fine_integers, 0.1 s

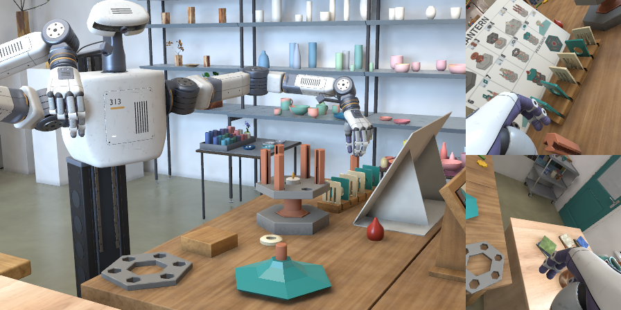R 452 -312 319, 0 0 -100, 93 -36 0, 67, tips 15 6 124, 24 88 125, 7 88 126, -10 41 66, -21 39 59. L 398 684 118, 0 -1 -100, -94 34 0, 41, tips 15 -19 124, 24 -75 125, 7 -75 125, -10 -40 66, -21 -39 60. Base. Camera 1775 -895 547, -77 60 -21, 62 79 -2
45202,-31184,31946,-25893,-17711,2,6736,1479,575,12410,2389,8831,12521,654,8791,12555,-954,4052,6556,-2088,3876,5948,39782,68439,11802,17976,-25726,124,4140,1530,-1864,12437,2382,-7510,12546,660,-7497,12512,-971,-4008,6622,-2117,-3878,5978,0,0,0

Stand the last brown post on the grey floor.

45197,-31184,31947,-25893,-17711,2,6773,1487,545,12410,2394,8848,12521,648,8790,12524,-958,4060,6558,-2062,3869,5948,39906,68509,10402,18105,-25673,-64,3212,1525,-2279,12435,2382,-7010,12546,660,-6998,12512,-977,-4009,6598,-2137,-3926,5950,-1,-1,0
